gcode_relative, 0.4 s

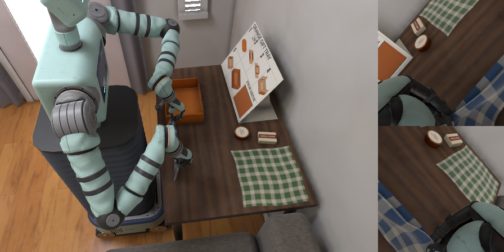R 315 -222 127, -30 0 -95, 95 1 -30, 0, tips 15 34 104, 19 47 105, 3 46 104. L 314 0 128, -30 0 -95, -95 -1 30, 0, tips 15 -36 103, 18 -48 105, 4 -44 103. Base. Camera 297 -761 1063, 6 60 -79, 99 -12 -1

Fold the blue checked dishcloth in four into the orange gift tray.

T1 G91 G1 X34.0 Y6.7 Z-22.1 A0.0 B3.1 C0.0 S0.0
T2 G91 G1 X33.8 Y6.4 Z-22.3 A-0.3 B3.2 C0.0 S0.0
